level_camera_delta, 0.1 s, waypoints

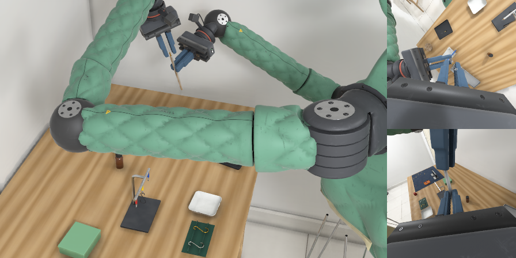R -26 924 1445, -61 33 -72, -77 -1 64, 7. L -48 859 1428, 31 95 1, -88 29 -38, 14. Camera 2053, 2 63 78, 100 -3 0

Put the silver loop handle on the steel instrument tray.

R500500499500500500493 L497502496488440485500
